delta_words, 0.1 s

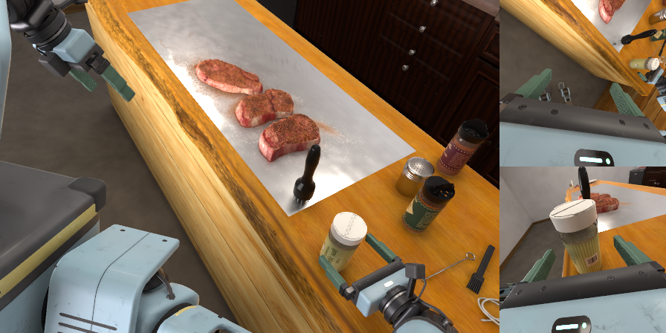R 244 661 363, -44 21 87, 89 0 45, 110. L -236 430 556, 44 89 13, 77 -30 -57, 110. Camera 743, 5 75 66, 100 -7 0

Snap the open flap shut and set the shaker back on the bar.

R right 19 up 17 near 36 tipaway 0 close 1 L right 0 tipaway 0
